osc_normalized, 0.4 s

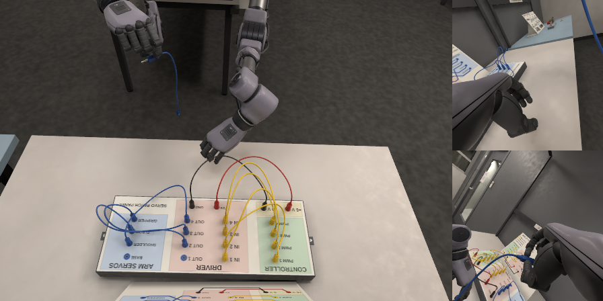R 700 -80 403, 39 35 -85, 68 50 53, 0, tips 15 35 108, 22 55 110, 5 45 63, -12 43 56, -28 40 51. L 698 58 86, -19 -20 -96, -64 77 -3, 31, tips 15 -24 124, 23 -70 125, 5 -70 125, -13 -71 122, -33 -71 109. Base. Camera 1287 73 839, -61 3 -79, -1 100 4

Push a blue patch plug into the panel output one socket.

[0.069, 0.062, 0.036, -0.007, -0.007, 0.013, 1.00, 0.000, 0.000, 0.000, 0.000, 0.000, 0.000, 0.000, 0.000, 0.000, 0.000, 0.000, 0.000, 0.000, 0.000, 0.000, 0.013, 0.015, -0.131, -0.014, 0.017, 0.053, 0.35, 0.000, 0.000, 0.000, 0.000, 0.000, 0.000, 0.000, 0.000, 0.000, 0.000, 0.000, 0.000, 0.000, 0.000, 0.000, 0.000, 0.000, 0.000]
